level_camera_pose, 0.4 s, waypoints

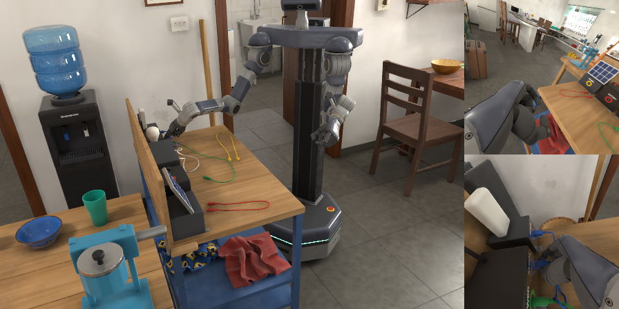R -382 756 1675, -68 71 -21, -5 24 97, 0, tips 5 45 121, 16 66 127, 7 45 63, -10 43 56, -22 42 51. L 297 664 1343, -81 57 -13, -16 0 99, 12, tips 17 -28 107, 18 -67 107, 6 -43 74, -10 -40 66, -22 -40 59. Base. Camera 815, -3 46 89, 100 6 0
R405689669432571479495524597000t500500500i500500500m500500500r500500500l500500500 L574666586419557487484500599012t500500500i500500500m500500500r500500500l500500500 B500500500

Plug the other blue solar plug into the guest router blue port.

R403689667432570478494525597000t516535478i512444463r500499499l501500500 L574666586419557487484500599013l500500499
